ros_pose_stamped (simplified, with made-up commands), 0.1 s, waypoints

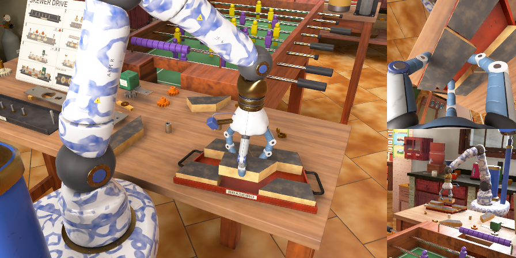R 324 -263 84, -1 0 -100, 100 3 -1, 73, tips 0 -50 147, 36 21 146, -36 20 146. Base. Camera -390 -392 627, 79 29 -54, 34 -94 -1
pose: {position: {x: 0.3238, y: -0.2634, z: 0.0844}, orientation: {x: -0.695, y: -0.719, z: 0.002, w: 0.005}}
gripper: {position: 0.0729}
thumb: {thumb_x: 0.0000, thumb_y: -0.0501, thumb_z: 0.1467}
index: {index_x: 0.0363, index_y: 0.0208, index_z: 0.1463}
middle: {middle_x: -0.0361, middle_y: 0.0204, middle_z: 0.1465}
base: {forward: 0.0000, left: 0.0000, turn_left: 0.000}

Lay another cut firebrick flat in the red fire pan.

pose: {position: {x: 0.3264, y: -0.2657, z: 0.0678}, orientation: {x: -0.699, y: -0.715, z: 0.002, w: 0.006}}
gripper: {position: 0.0577}
thumb: {thumb_x: 0.0000, thumb_y: -0.0320, thumb_z: 0.1443}
index: {index_x: 0.0276, index_y: 0.0067, index_z: 0.1433}
middle: {middle_x: -0.0298, middle_y: 0.0087, middle_z: 0.1444}
base: {forward: 0.0002, left: 0.0010, turn_left: 0.000}
